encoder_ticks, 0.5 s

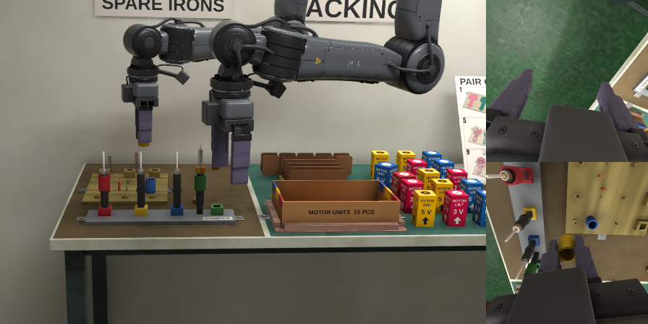R joints 3 0 -11 92 1 -95 11, 445 -172 165, 0 0 -100, -1 -100 0, 23. L joints -7 -5 8 110 -18 -102 9, 383 253 205, 0 0 -100, 0 -100 0, 94. Torso joints 648. Base. Camera 736 1310 528, -32 -91 -27, -94 33 3
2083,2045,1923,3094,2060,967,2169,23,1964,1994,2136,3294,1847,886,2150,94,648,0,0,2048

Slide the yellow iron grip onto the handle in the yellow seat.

2160,2012,1816,3034,2089,944,2248,0,1964,1994,2137,3295,1847,886,2150,94,648,0,0,2048
